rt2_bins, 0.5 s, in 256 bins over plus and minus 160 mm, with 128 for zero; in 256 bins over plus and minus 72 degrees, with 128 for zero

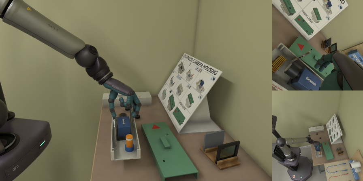R 417 203 134, 6 -19 -98, 96 29 1, 54, tips 15 12 124, 24 81 125, 7 81 126, -10 40 63, -22 40 57. Base. Camera 577 -389 455, -18 92 -35, 98 19 0

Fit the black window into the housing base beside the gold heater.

0 158 125 129 131 129 114 178 128 137 128 128 118 128 128 118 128 128 128 130 129 127 129 128 128 128
